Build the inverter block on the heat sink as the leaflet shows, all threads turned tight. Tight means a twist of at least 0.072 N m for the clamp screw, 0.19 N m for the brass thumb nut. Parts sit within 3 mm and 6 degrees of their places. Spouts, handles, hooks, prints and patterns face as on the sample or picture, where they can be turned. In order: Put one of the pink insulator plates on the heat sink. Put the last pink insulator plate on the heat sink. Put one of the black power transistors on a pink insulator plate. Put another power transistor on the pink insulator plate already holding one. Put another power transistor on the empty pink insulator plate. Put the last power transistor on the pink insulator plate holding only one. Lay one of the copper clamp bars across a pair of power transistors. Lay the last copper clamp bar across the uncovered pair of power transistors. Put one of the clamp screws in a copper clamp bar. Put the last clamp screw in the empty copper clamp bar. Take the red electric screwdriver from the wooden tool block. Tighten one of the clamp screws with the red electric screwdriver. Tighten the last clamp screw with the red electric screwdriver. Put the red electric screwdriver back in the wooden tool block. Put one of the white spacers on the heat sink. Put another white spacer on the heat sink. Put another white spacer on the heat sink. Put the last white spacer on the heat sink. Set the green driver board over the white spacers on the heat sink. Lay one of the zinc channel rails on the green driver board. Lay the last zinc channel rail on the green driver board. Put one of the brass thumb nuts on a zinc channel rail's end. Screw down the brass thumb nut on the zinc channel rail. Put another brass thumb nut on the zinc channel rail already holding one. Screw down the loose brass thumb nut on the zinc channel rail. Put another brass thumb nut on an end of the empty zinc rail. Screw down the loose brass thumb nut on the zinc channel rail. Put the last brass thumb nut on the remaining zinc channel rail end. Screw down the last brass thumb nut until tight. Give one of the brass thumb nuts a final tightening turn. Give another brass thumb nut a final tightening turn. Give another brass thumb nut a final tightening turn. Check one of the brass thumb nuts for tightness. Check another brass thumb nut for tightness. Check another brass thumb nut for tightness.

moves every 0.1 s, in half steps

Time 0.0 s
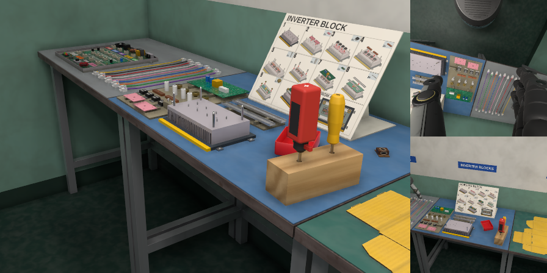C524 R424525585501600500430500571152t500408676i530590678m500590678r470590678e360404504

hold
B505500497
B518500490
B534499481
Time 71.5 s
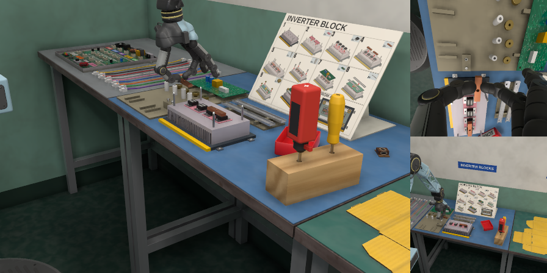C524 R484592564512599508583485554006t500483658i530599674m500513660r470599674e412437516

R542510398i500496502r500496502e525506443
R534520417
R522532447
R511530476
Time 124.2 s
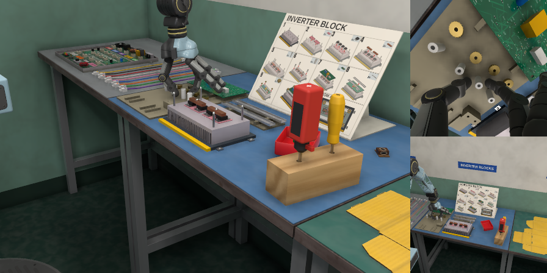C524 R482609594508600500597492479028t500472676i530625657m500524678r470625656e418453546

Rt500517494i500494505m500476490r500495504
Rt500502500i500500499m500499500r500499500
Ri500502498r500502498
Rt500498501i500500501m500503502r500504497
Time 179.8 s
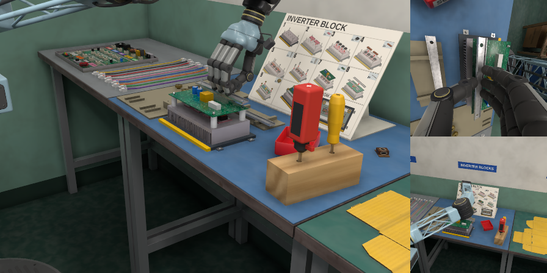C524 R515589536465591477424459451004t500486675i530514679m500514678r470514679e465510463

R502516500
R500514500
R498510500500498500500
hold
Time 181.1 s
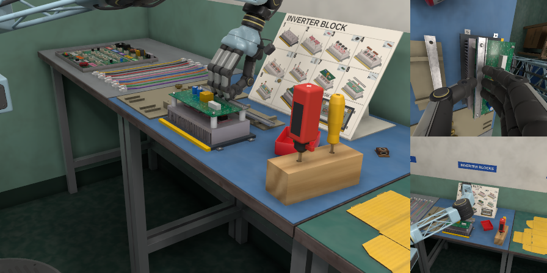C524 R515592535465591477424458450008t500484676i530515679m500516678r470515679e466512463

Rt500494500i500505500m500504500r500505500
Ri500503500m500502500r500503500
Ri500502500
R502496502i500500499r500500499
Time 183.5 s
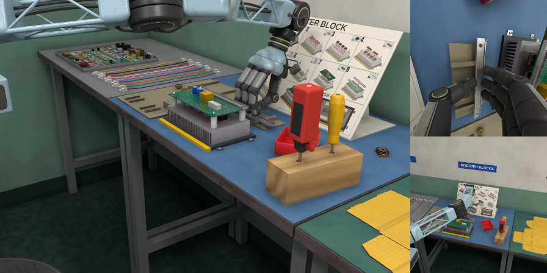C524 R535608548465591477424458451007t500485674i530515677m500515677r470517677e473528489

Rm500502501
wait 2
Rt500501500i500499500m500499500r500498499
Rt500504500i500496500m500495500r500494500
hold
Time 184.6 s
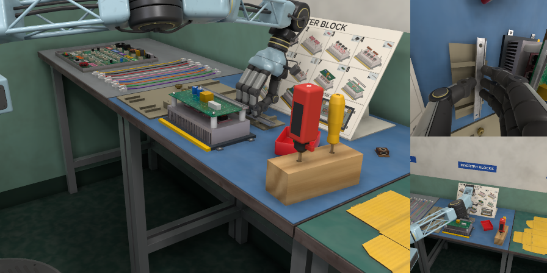C524 R535609548465591477424458451006t500484676i530513678m500513678r470513679e473528489

Rt500513495i500494497
Rt500512495i500492497m500492497r500491497
Rr500491496
Rr500490496
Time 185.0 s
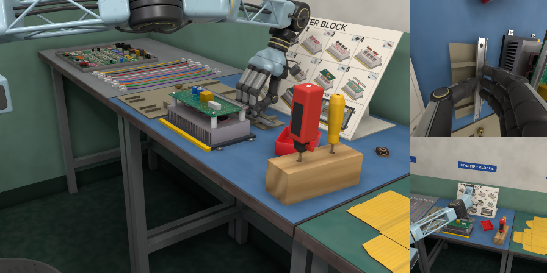C524 R535609549465591478424458451004t500486675i530514678m500514679r470513679e473528489

Rt500510496m500491496
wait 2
R500498500
R500496500
hold
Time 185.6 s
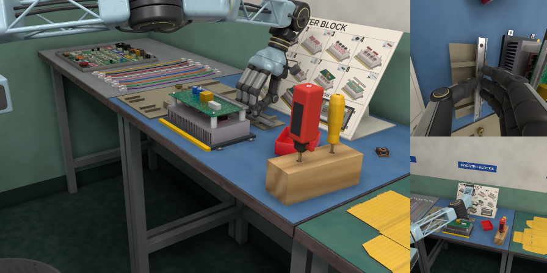C524 R535608548465591477424458451004t500486675i530514678m500514679r470513679e473528489

R500494500
R500488500
R500464500e498488496
R498440500500502500500e495474495
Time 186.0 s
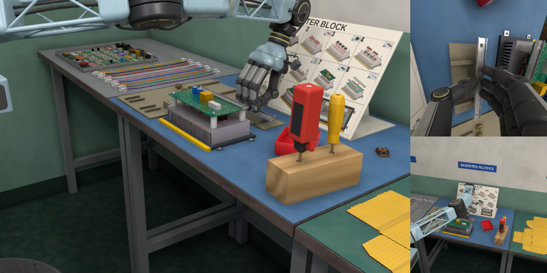C524 R535603549465591478423459451004t500486675i530514678m500514679r470513679e472527489

R489420495500520500500e491458479
R479414490500540500500e489454459
R470424481500560500500e486460431
R463442478500574502500e481466412
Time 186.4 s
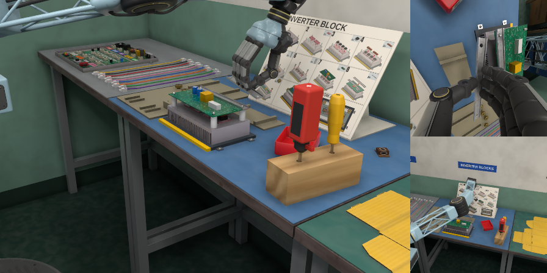C524 R530587546461591490411460479004t500486675i530514678m500514679r470513679e470517480

R459458477500580502500e476468398
R457472479500580502500e467470391
R457484479502580502500
R457494479502580502500
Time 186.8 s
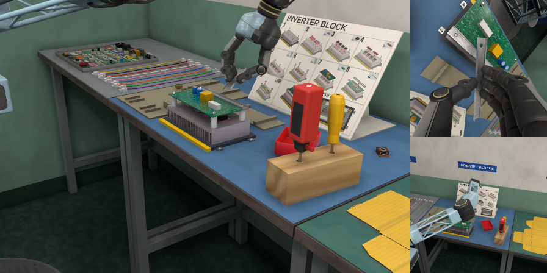C524 R521582543462592513414460531004t500486675i530514678m500514679r470513679e464510458

R457498477502580502500e447464390
R455500479502580502500t500509497i500491496m500490496r500489495e439462394
R455500479502582502500e432454401
R453500479502582502500
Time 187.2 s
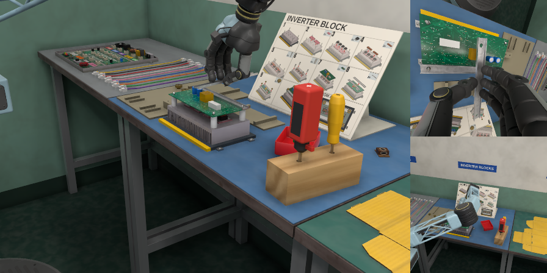C524 R512582539476591533446459574004t500486675i530514678m500513679r470513679e451500436

R453498479502580500500
R453500479502578500500
R456500483502576502500e420414467
R458500485502572502500e424408489
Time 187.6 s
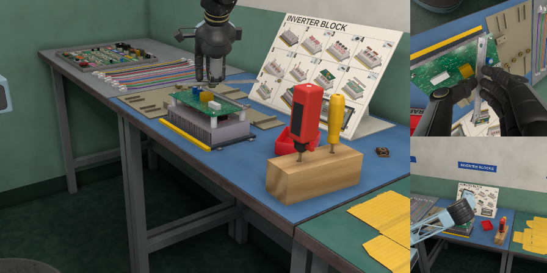C524 R503582535497591541494459591004t500486675i530514678m500513679r470513679e434483426

R462500484500566500500e429404509
R464498486500558500500e435402528
R466498488500554500500e442412537
R471500489500552500500e447418547
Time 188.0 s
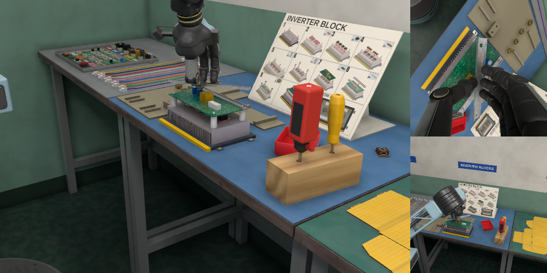C524 R496582532515591538533459585004t500486675i530514678m500513679r470513679e420462431

R473500491500548500500e451418562
R475498493500544500500e453416578
R475500491498544500500e456422588
R473506491498544500500e461432591
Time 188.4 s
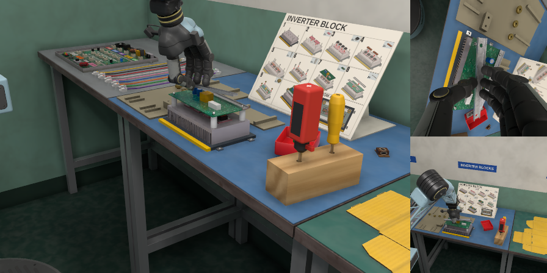C524 R491582530527591531560459569004t500486675i530514678m500513679r470513679e410445446

R473510493500546500500e465440595
R477512493500542500500e471450596
R483524494500530500500e490468586
R492530497498516500500e506486564
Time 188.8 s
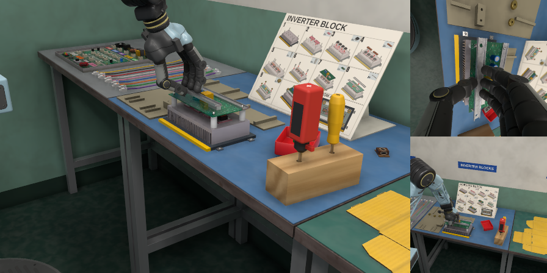C524 R487587529534591524575458551004t500486675i530514678m500513679r470513679e405435465

R496520498498506500500e508496533
Re501498512
hold
hold
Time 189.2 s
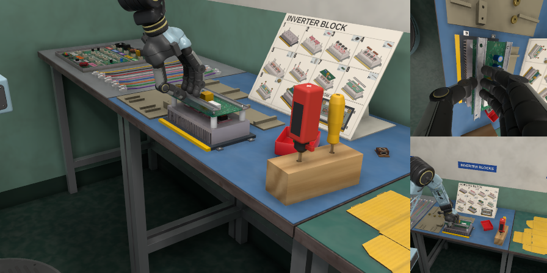C524 R487588529535591523576458550004t500486675i530514678m500513679r470513679e405434470

hold
R502504500
R502508498
hold
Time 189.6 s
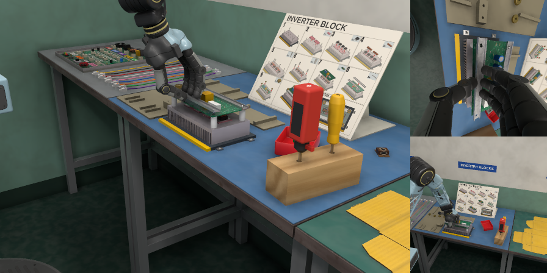C524 R487589528535591523576459550004t500486675i530514678m500513679r470513679e406435470

hold
hold
R500502502498498498500
R500504502
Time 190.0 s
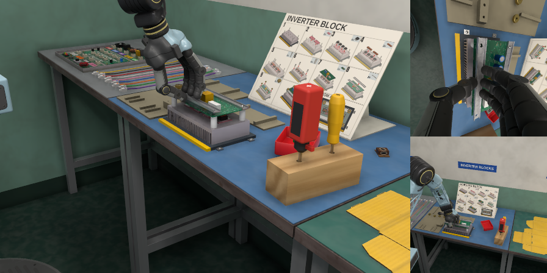C524 R487590529535591522575458551004t500486675i530514678m500513679r470513679e406435471

R498508502t500508497m500490495r500489495
R500512498
hold
hold
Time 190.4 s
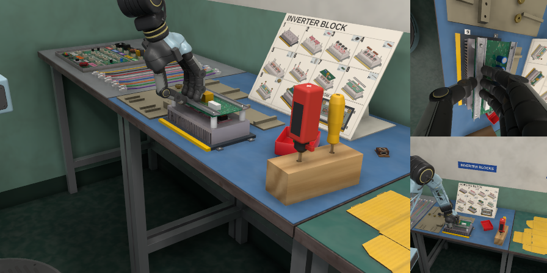C524 R487592529535591522575458551004t500485675i530513678m500513678r470512679e408435474

hold
hold
R500500500t500507498i500494498m500493497r500492497
Rt500502499i500498499m500498499r500497499
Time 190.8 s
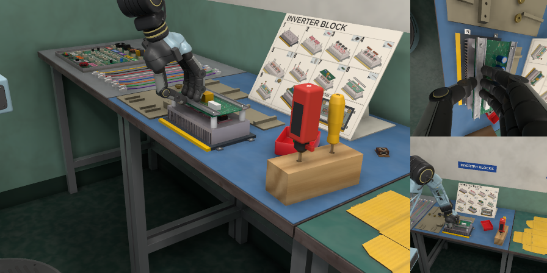C524 R487591529535591522575458551005t500485675i530513678m500513678r470512679e408435474

Rt500499500i500501500m500501500r500501500
hold
Rt500499500i500501500m500501500r500501500
Ri500501500m500501500r500501500
